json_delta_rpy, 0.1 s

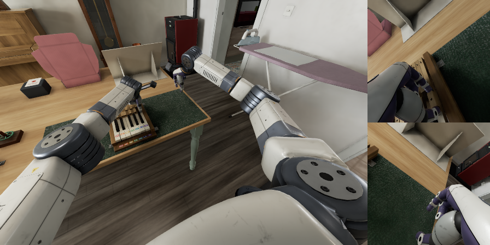R 712 -341 904, 1 0 -100, 100 -2 1, 28, tips 15 17 124, 15 76 125, 6 43 74, -9 41 66, -21 39 59. L 750 -99 823, 0 0 -100, -100 1 0, 18, tips 14 -22 124, 15 -66 126, 6 -45 62, -10 -44 56, -21 -41 55. Base. Camera 120 -39 1300, 60 -34 -72, -49 -87 0

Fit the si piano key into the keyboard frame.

{"left": {"grip": 0.26, "thumb": {"thumb_x": 0.0, "thumb_y": 3.7, "thumb_z": 0.0}, "index": {"index_x": 0.0, "index_y": -4.5, "index_z": 0.1}, "middle": {"middle_x": 0.0, "middle_y": 0.5, "middle_z": 1.5}, "ring": {"ring_x": 0.3, "ring_y": -0.3, "ring_z": 1.0}, "little": {"little_x": -1.1, "little_y": 0.6, "little_z": 0.2}}}
